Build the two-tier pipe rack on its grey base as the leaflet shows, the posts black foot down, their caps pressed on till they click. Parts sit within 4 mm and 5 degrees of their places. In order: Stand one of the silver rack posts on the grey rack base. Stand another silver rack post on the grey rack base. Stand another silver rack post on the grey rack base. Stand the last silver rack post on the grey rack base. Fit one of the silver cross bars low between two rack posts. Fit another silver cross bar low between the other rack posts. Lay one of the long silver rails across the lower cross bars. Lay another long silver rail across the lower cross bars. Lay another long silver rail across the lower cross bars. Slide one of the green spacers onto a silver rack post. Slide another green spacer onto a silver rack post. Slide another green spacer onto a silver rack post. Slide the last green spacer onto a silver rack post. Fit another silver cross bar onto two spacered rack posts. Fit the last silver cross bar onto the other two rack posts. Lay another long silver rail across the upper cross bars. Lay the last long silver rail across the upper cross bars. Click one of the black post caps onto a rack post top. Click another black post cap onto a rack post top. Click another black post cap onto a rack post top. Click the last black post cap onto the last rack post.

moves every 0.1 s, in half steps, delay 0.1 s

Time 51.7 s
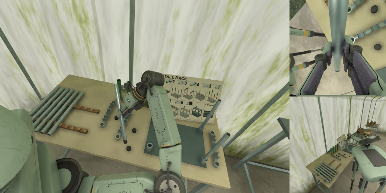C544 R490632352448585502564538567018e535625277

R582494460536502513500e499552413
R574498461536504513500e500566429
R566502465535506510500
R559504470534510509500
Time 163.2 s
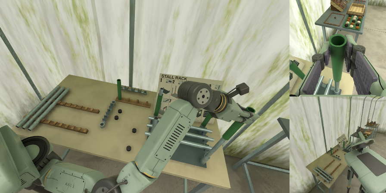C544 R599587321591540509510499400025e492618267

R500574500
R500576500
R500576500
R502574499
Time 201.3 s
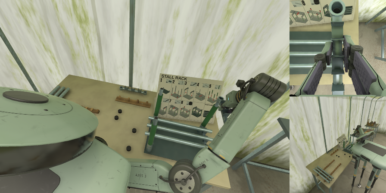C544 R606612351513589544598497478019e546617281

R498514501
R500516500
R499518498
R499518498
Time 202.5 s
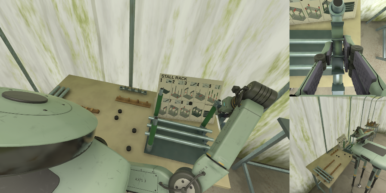C544 R606620351512589543598497478019e547621276

R503508501500502500513
hold
hold
hold
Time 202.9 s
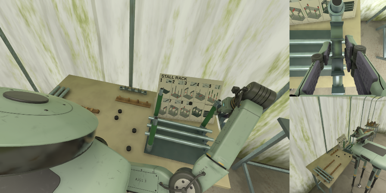C544 R606621352513589543597497477031e547621276

R499496498
R500484500500498500500
R498464501500498500505
R496442501499500498500
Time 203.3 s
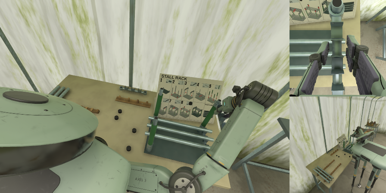C544 R606619351512589543597497478033e547621276

R495430504501506497500
R489436517502518495500
R485450534502530493500e491472514
R482466541500538494500e496484519
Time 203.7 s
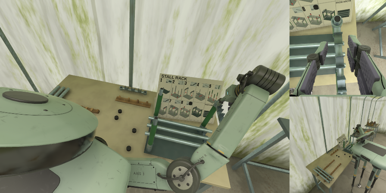C544 R605605354518588543595495470038e544612281

R480476544500538494500e497486520
R485488538500528496500e502494521
R490494525499518498500e503500518
R496500512500510500500
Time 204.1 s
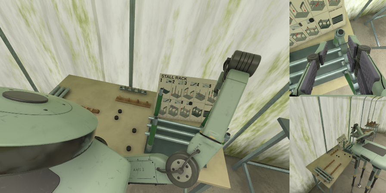C544 R601601362531588537585492448038e544609285

hold
hold
hold
R500500500
Re504506505
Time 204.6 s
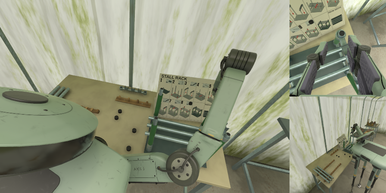C544 R601601363532588536583492446038e544609287

Re511518513
Re516524520
hold
hold
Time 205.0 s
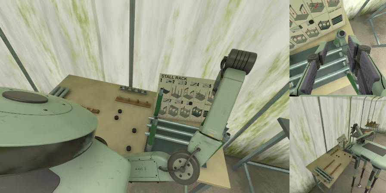C544 R601601363532588536584492446038e546612289

hold
B500502502
B499507507
B497515515
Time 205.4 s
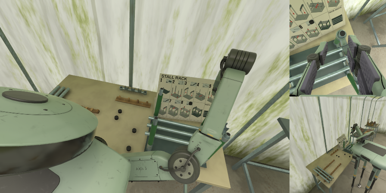C544 R600601364532588536584492446038e546613290

B495523524
B493529531
B492534536
B492538540
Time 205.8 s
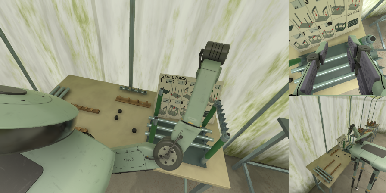C544 R581601378529588538588492453038e535613299

B492538540
B492537539
B492534536
B493530532
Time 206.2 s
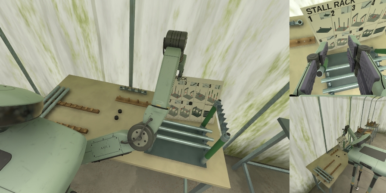C544 R548601398524588541593492463038e512612313

B495523525
B497516517
B498508509
hold
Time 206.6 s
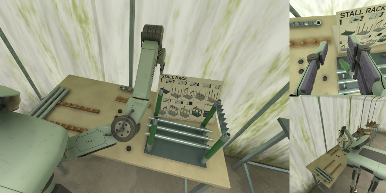C544 R529601407522588543595491469038e496612321

hold
hold
hold
hold
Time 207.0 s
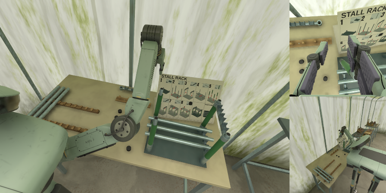C544 R529601407522588543595492470038e496613322

hold
R498506504500506500500
R493512511500512500500
R488522521500522502500
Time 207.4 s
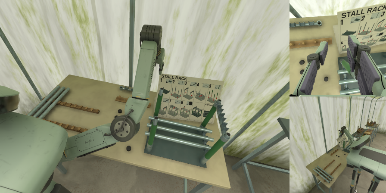C544 R529602408523588542594492467038e496613322

R485530528500530502500
R483536534500536502500
R479538536500538502500
R478540538500536502500
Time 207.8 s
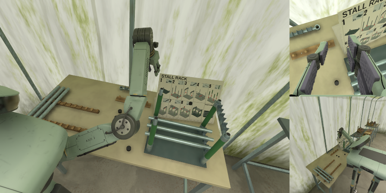C544 R525608414531588536584493446038e496614324

R476544541500536500500
R474548543500536502500
R472550545502536502500
R469556549502538502500
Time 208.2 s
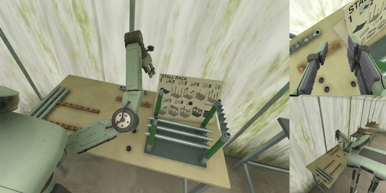C544 R520618423538588527567494426038e495615331

R467560550500538502500
R467562552500536502500
R465566554502538502500
R463570556502538502500e478510560
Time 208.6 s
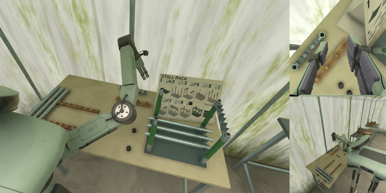C544 R513631434543589516544495410038e492617342

R463574556502536502500e474510561
R463576556502536502500
R463580554502536502500
R465582554502536502500e464520564
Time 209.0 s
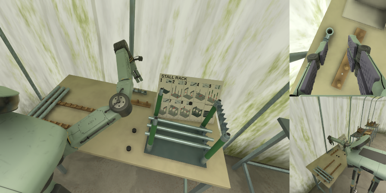C544 R505647446545589505517496402038e487621356

R467584552504536502500e462518562
R471582547504536502500e463534556
R474582543504534502500
R483564530504526500500
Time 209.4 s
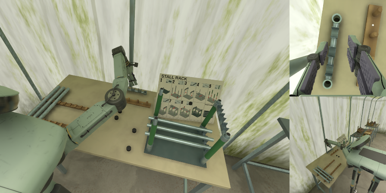C544 R498665456544590494490498401038e479627370

R488540519504516500500
R495518509
R498506502500502500500
hold
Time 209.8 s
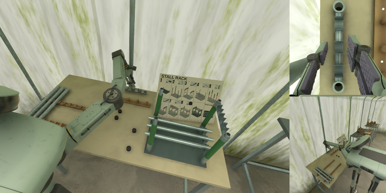C544 R496673460543590491480500402038e474632376

R500498500
R500500500
R500510498
R500520498502498500500
R500528498
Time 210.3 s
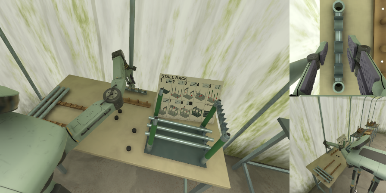C544 R496674460543590491479500402038e474633376

R500532498
R500536498
R500534500
R500528500
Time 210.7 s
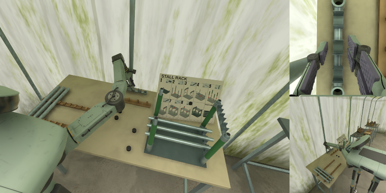C544 R496680459543590492480501402038e477636375

R500522500
R500512500
hold
hold
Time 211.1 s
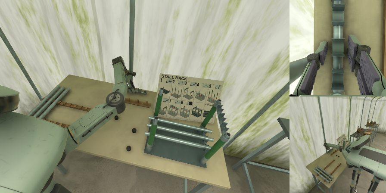C544 R496685459543590492480500402038e477638375

hold
hold
R502500500
R504500500
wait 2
